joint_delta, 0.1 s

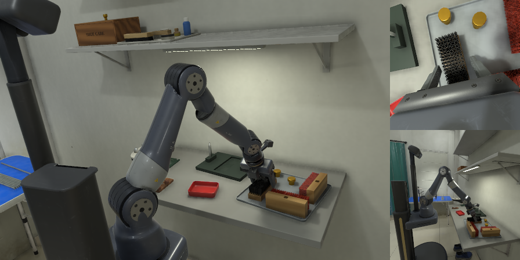R joints 36 41 94 24 23 -42, 506 -276 44, 42 -10 -90, -24 -97 0, 73. Torso joints 494. Base. Camera -600 -501 697, 86 37 -35, 36 -93 -11

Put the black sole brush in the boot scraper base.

R500500500500500500460 B500500500
